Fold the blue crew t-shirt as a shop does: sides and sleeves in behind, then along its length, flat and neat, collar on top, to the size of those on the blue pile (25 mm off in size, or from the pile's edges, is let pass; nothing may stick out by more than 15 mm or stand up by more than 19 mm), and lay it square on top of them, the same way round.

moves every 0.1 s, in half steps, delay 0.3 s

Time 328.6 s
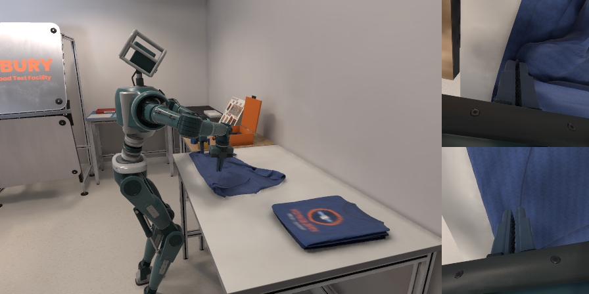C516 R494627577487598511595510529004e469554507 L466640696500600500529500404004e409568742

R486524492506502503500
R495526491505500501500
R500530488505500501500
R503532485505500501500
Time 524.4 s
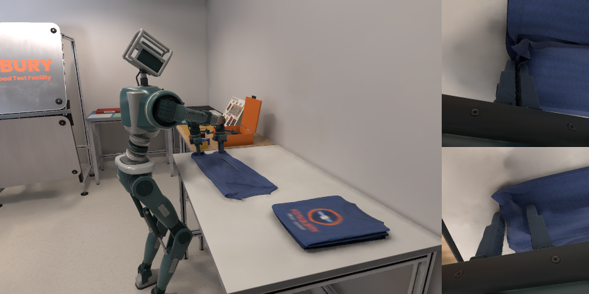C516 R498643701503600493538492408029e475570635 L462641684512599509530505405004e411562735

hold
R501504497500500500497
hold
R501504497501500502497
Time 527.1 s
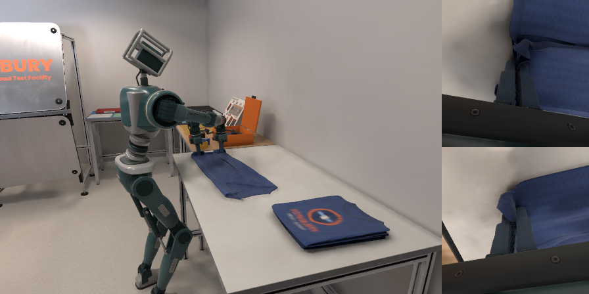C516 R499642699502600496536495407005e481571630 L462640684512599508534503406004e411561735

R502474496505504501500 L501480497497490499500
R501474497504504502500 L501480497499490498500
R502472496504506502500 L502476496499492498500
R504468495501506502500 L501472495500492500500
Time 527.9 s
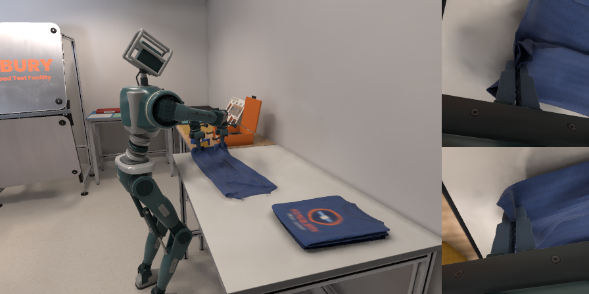C516 R500630698499600502529503404004e490568623 L462631683512599508548501413004e410558736

R506456487 L507454484501494502500e518470492
R508454486500504500500 L507452484
R507456484501504502500 L507454484500496500500
R508458482501504502500 L506456483
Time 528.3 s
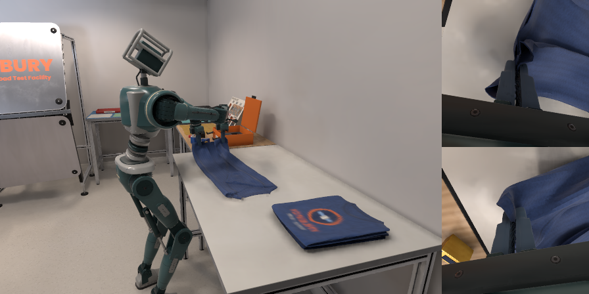C516 R501620695499600503524503403004e495563618 L464620680512599508553501415004e413553735

R508458482 L508458482500498500500
R510458481500502500500 L509458479500498500500
R510460478500502500500 L509460476
R510462473 L512460472500498500500
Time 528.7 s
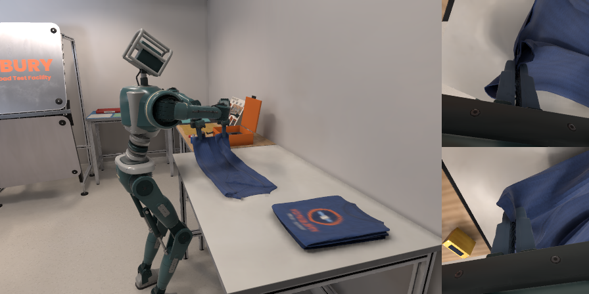C516 R503610692498600504521504402004e499559614 L465610676512599509554501416004e416548733

R512460472500502500500 L513460471
R512460470 L514460469500498500500
R515460466 L513460467
R516460463 L515460466
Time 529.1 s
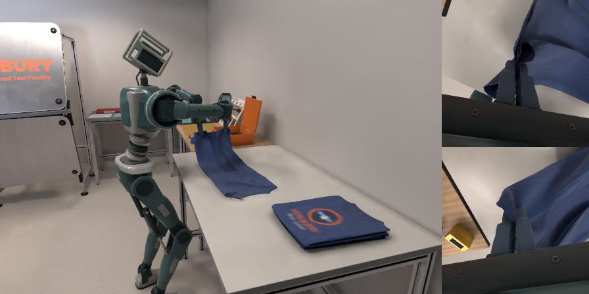C516 R505602687499600504520504402004e502556610 L467602671511599509555501416004e420544730

R516460463501502502500 L516460463
R515460461 L516460460500498500500
R515460459 L517460458
R516464460 L516464460
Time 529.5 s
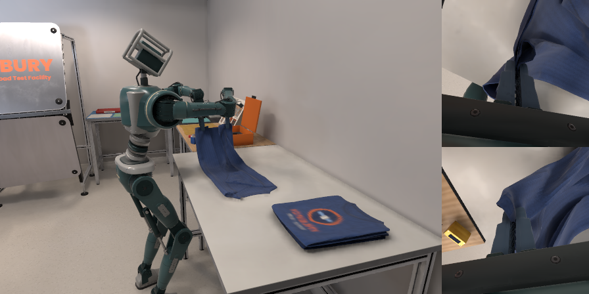C516 R508594680498600504520505402004e506552604 L470594664511599509555502417004e426540725

R511478475 L511478475
hold
hold
hold
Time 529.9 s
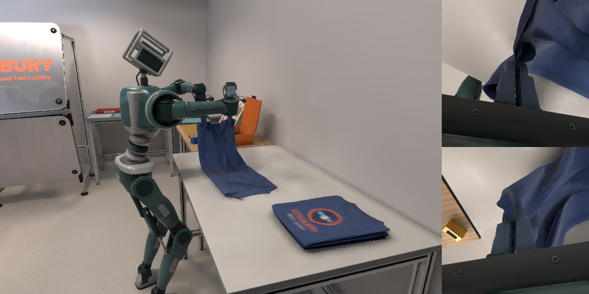C516 R512586671498600505519505402004e509549596 L473586656511599510556502417004e432535717

hold
hold
hold
hold
hold
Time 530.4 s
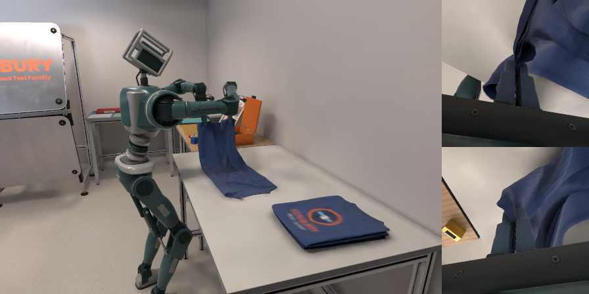C516 R512585671498600505519505402004e509549595 L474585655511599510556502417004e432535716

R504492491 L504492491
R508484482 L508484482
R512476472500498500500 L512476472500502500500
R513472467e507476468 L513472467
R516468463499498498500e507466464 L516468463500502500500
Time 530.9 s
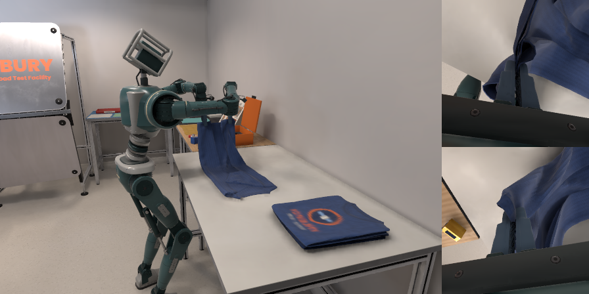C516 R512585670498600505519505402004e509548594 L474585655511599509556502417004e433534716

R516466460499496498500e505470469 L516468460499502498500
R518468459e504472467 L516468460499504498500
R519468461498498501500e501466467 L516466460
R516468463497498499500e500470468 L515468461498502501500
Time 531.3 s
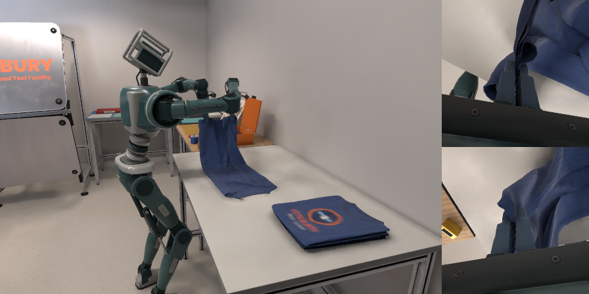C516 R515578662499600504521505402004e511542586 L477578647511599509555502416004e438530707

R515470466e498472469 L514472464500502500500
R512476472500498500500e498470476 L513476471499502498500
R510482478 L510480478
R505490488
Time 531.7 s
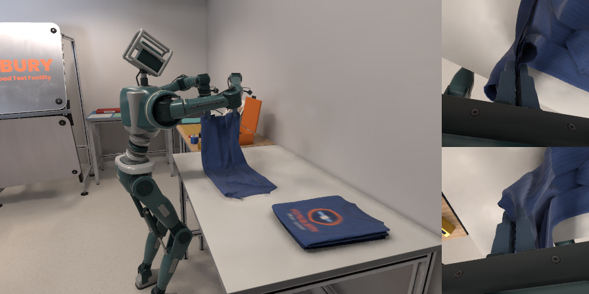C516 R519572655499600503523504403004e511537581 L480572639511599509553501415004e440527701

L501498497
L500500500
hold
hold
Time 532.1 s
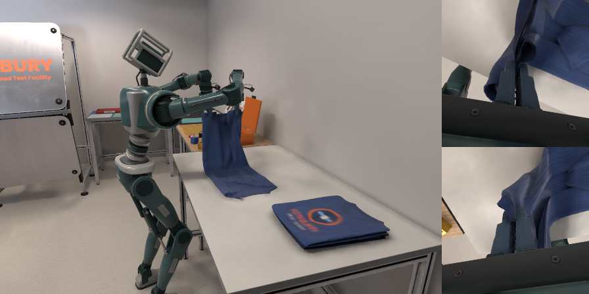C516 R521568650499600503524504403004e511533576 L482568635512599508552501415004e442525696

hold
hold
hold
hold
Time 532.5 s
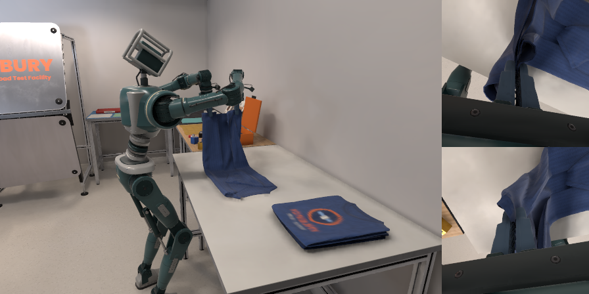C516 R521568650499600503524503403004e511533576 L482568635512599508552501415004e442525696

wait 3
R505502493 L503502494
R507504484 L507502484
R509508476 L509504476
R510510473501502502500 L512504472503498501500
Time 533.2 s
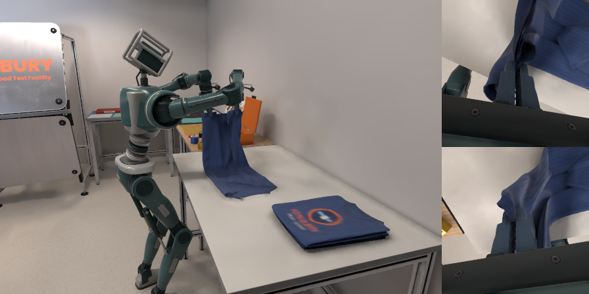C516 R521568650499600503524503403004e511534576 L482568634512599508552501415004e442525696

R512510470 L512504470
R513512467503502501500 L513506467
R512512465 L513506467500498500500
R512512465500502500500 L513506467
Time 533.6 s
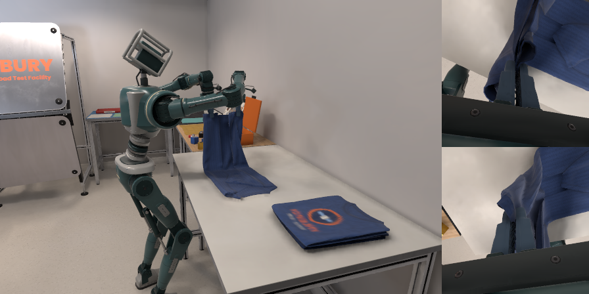C516 R523570644498600504523504403004e511535570 L485569628511599509553502415004e444525689

R512510470500502500500 L512504470502498499500
R512510472501502502500 L512504472
R509508476 L509504476
R508506482 L508504482
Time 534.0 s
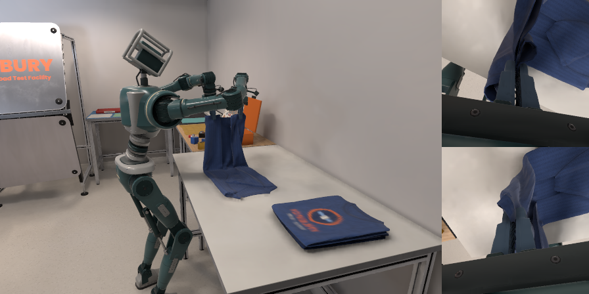C516 R526572638498600505522505403004e511537564 L487570622511599510554503416004e446525683

R504504491 L506502490500498500500
hold
hold
hold
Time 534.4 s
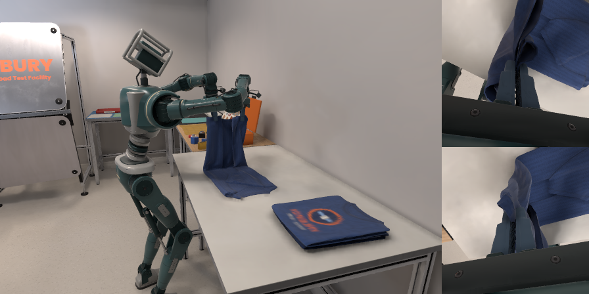C516 R528574633497600505521506402004e511539560 L489571618511599511554503416004e447525677

hold
hold
L498498501
R498500504 L498498504 B500499500
R497500506 L499500505 B500497499
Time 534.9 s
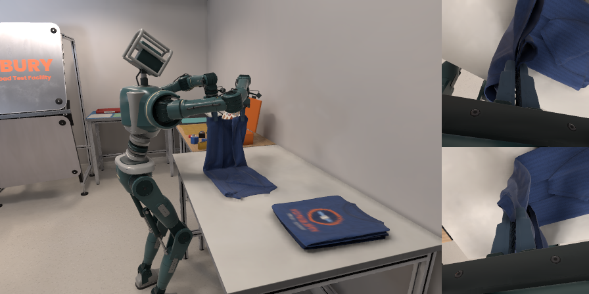C516 R528574633497600505521506402004e511539559 L490571617511599511555503416004e447526676

R498500508 L497500506 B499496499
R498500508 L496500509 B499496499
R495500512 L495500512 B499495499
R494500517502500499500 L495500515 B499494498
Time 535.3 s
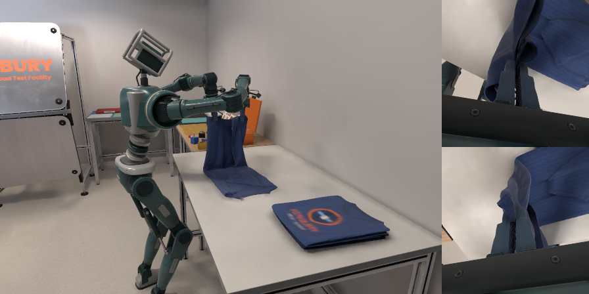C516 R528574633498600505521506402004e511539559 L490571618511599511554503416004e447525677

R494500517 L495500515 B499493498
R492498518 L493500516 B499492498
R491498521500500500500 L491500521501498502500 B499490498
R491500524500498500500 L491500524 B498490498
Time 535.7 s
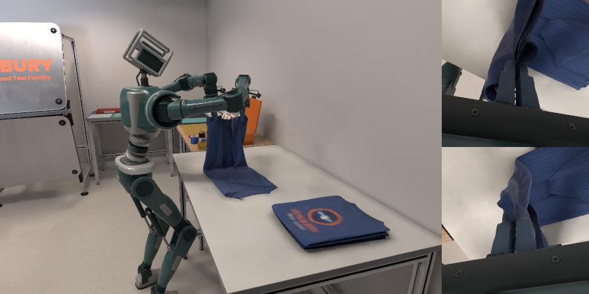C516 R528574633498600506521506402004e512539559 L489571618511599511554503416004e448525677

R491500524 L491500524500498500500 B498489497
R490500527 L489500525 B498489497
R489500529 L490500527 B498488497
R490502531500498500500 L491500528 B498487497
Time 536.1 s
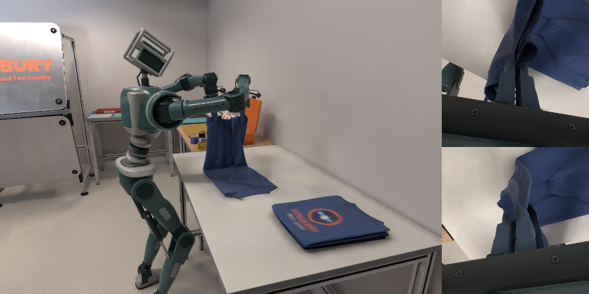C516 R528574633498600506521506402004e514538558 L489571618510599511554504416004e449525678

R489500532 L489500529501498502500 B498486496
R487500533 L488500530 B498486496
R487500533 L487500533500498500500 B497485496
R486500536500498500500 L486500536 B497484497
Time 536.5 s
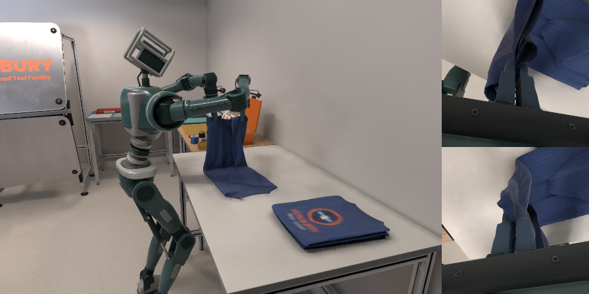C516 R528574633498600506521506402004e516538558 L489571618511599511554503416004e450525679

R486500536 L488500535500498500500 B498484496
R487500538 L488500535 B498484496
R486500540 L486500536500498500500 B497484496
R484498540500498500500 L484498537500496500500 B497484496
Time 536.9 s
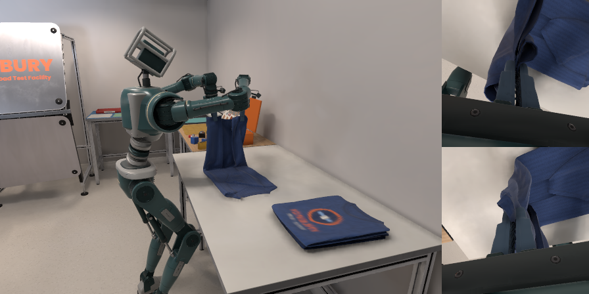C516 R527574633498600505521506402004e517537557 L489571618511599511554503416004e451525679

R484498540 L484498537 B497483496
R485500539502498499500 L487500538 B497483496
R485500539 L487500538 B497483496
R485500539 L484500537501498502500 B498483495
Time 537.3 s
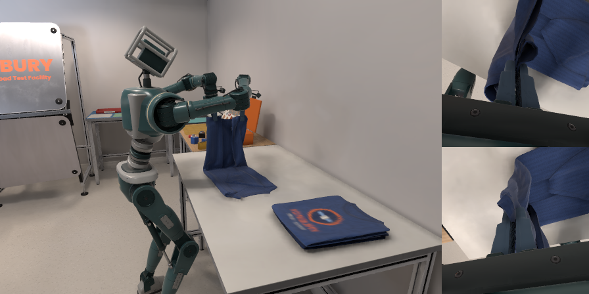C516 R527574633498600505521506402004e519536558 L489571618511599511554503416004e451526679

R486500540500498500500 L484500537 B498483495
R486500540 L487500538500498500500 B497483496
R485500539 L486500536498498501500 B497483496
R485498539 L486498536 B497484496
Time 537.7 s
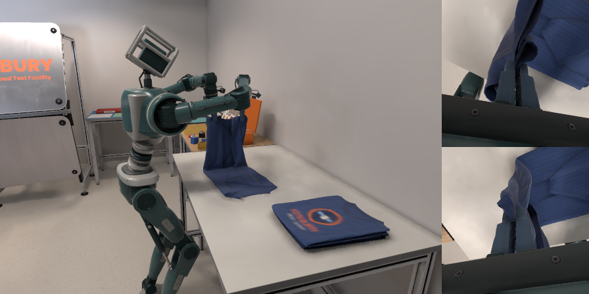C516 R527574633498600506521506402004e519536557 L489571618511599511554504416004e451526679

R487500538500498500500 L488500535500498500500 B497484496
R487500538 L486500536 B498484496
R486500536502498499500 L487500533500498500500 B498485496
R488500535 L489500532 B498486496
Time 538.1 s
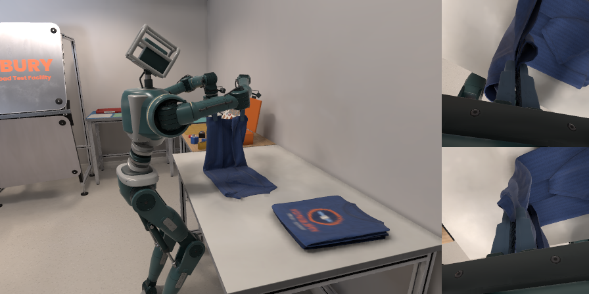C516 R527574633498600505521506402004e518535557 L489571618510599511554503416004e449528678

R487500533 L488500530500498500500 B497486497
R487498533500500500500 L488500530500498500500 B498486497
R489500529500498500500 L488500528 B498487497
R491500528 L490500527501498502500 B498488497
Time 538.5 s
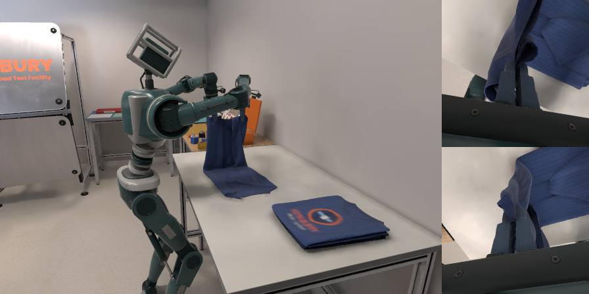C516 R528574633498600506521506402004e517535557 L489571618511599511554503416004e448528678

R490500527 L490500527 B498489497
R489500525 L491500524500498500500 B498489497
R491500524 L491500521 B498490497
R494500522 L493500520 B499491498
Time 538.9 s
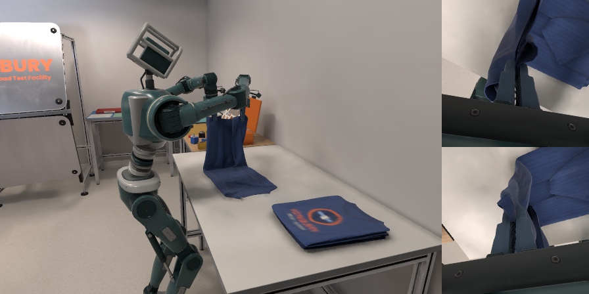C516 R527574633498600506521506402004e514534558 L489571618510599511554504416004e446530676

R493500520500498500500 L494498517 B499492498
R494500517 L496500516500498500500 B499493498
R494500513 L494500513 B499494498
R495500512 L495500512 B499495499
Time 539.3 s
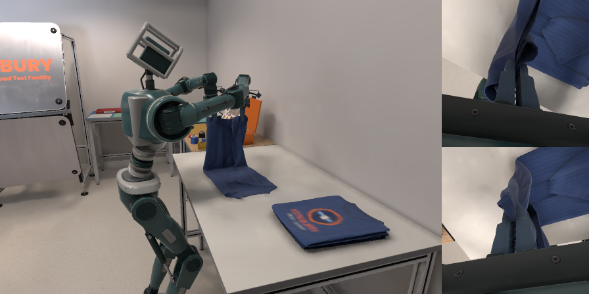C516 R527574633498600506520506402004e513534558 L489571618510599511554504416004e445530675

R497500511 L496500509 B499495499
R498500508 L497500506
R498500504 L498500504 B500498500
R499500503
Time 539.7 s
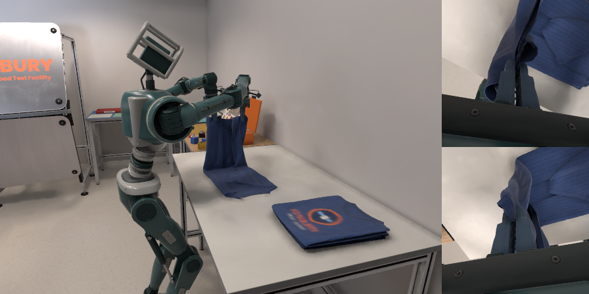C516 R527574633498600505521506402004e511534559 L489571618510599511554504416004e444531675

hold
hold
hold
hold
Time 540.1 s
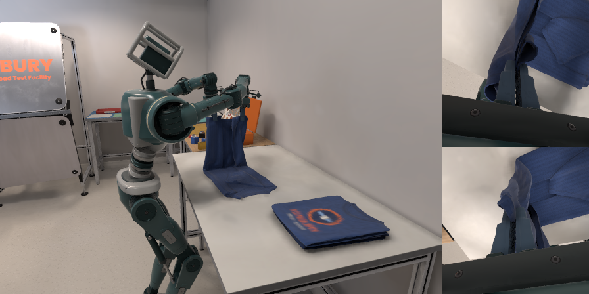C516 R527574633498600505521506402004e510534559 L489571618510599511554504416004e444531674

R506494483503500501500 L506500483503498501500e514484485
R513490467506500503500 L515500466505498501500e526464469
R518490459509502504500 L520500458508498502500e534466459
R516492460506502503500 L518500459508498502500
R516494463506500503500 L515500461506498503500
R516496463506500503500 L516500463505498501500e530476457
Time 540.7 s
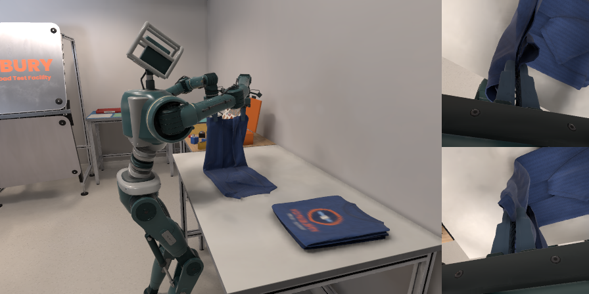C516 R529573629497600509520509403004e516534551 L491571613509599514555506417004e449526669

R515498461506502503500 L516502463505498501500e523466456
R514498464506502503500 L516502463505498501500e523472456
R514498464506500503500 L516502463506498503500
R516500463506500503500 L516502463506498503500
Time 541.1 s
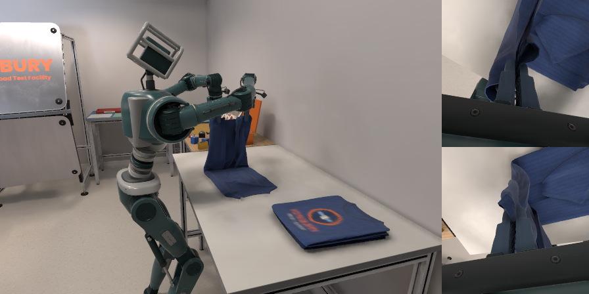C516 R533572621495599514520515403004e522535540 L495571605507598519556512418004e455521659

R516502463506502503500 L514504464507498500500
R515504466505502504500 L514506464507498500500
R513506467505500504500 L515508466505498501500
R515510466506500503500 L515512466505498501500
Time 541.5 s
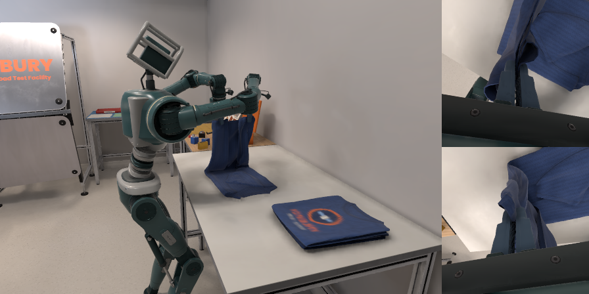C516 R536572613493598519519520404004e526537530 L498572597505597524557517419004e461518650

R515516466506502503500 L515516466505498501500
R515518466506502503500 L515518466505500501500e516492452
R513520467506500503500 L513520467505500501500e510484450
R512522465506500503500 L513520467505498501500e513494451
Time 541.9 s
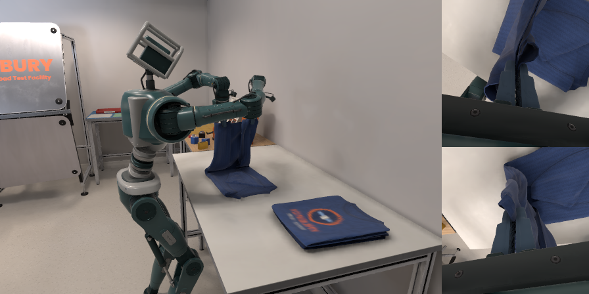C516 R539574605491597523517524405004e528541520 L501574589503596528558521421004e467519640

R513524467504502502500 L513522467505498501500
R512524470504502502500 L512522470505498501500
R508516482 L508514482
hold
